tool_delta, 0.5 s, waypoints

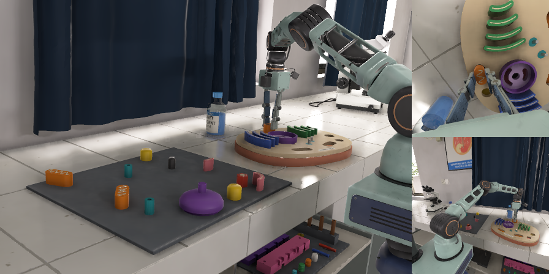R 245 324 1488, 0 100 0, 60 0 -80, 27. Base. Camera 400, 1 25 97, 100 -5 0

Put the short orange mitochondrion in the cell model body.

R500500510500500500490 B500500500
